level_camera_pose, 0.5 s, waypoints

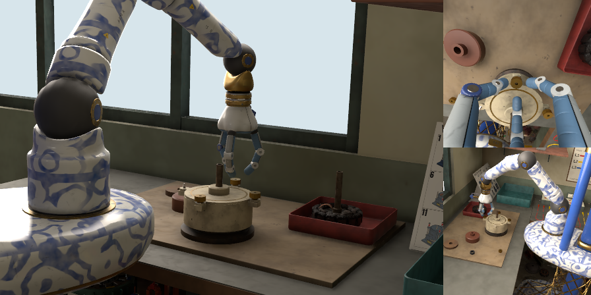R 44 332 1486, 0 100 0, 62 0 -78, 35, tips 0 -25 146, 23 13 146, -22 13 147. Base. Camera 473, 1 19 98, 100 -3 0
R511583621500600500562500422035t500500500i500500500m500500500 B500500500

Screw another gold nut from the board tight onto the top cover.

R511589622500600500562500421036
